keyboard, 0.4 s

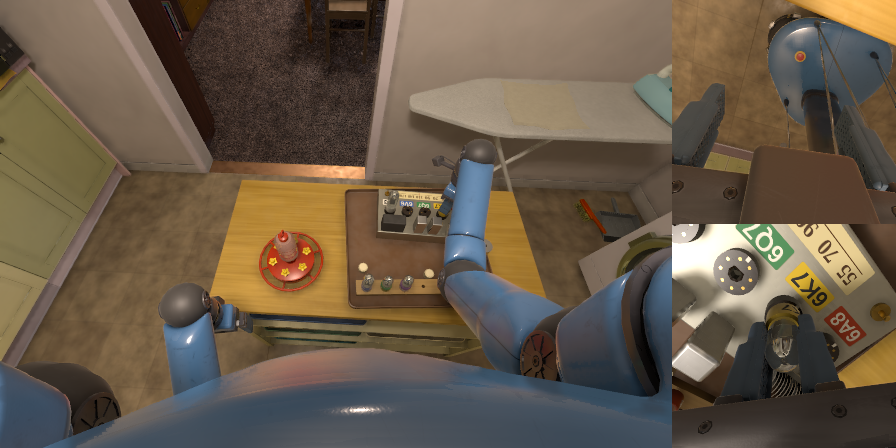R 343 732 488, 0 100 0, 63 0 78, 24. L -261 718 126, 0 100 0, 100 0 10, 94. Base. Camera 835, 0 86 50, 100 0 0

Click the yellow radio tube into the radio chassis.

R> r2 z11
